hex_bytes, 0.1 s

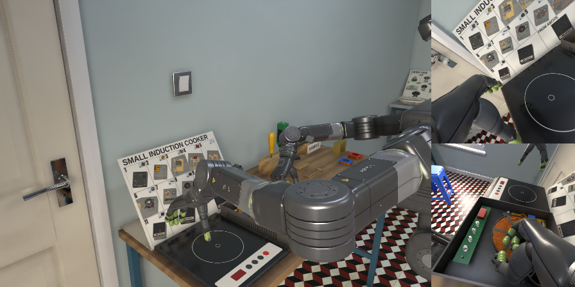R 268 547 1031, 32 90 -29, -76 7 -65, 5, tips 17 32 106, 18 61 108, 6 44 74, -10 40 66, -21 39 59. L -71 493 750, 0 100 0, 70 0 -71, 96, tips 15 12 123, 21 -106 124, 4 -106 125, -13 -107 122, -28 -104 102. Base. Camera 627, -1 32 95, 100 2 0

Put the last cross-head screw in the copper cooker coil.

7FD8078038307F271BF12800800800800800800800800800800800800800800800800800800800800800000800800800800800800800800800800800800800800800800800800
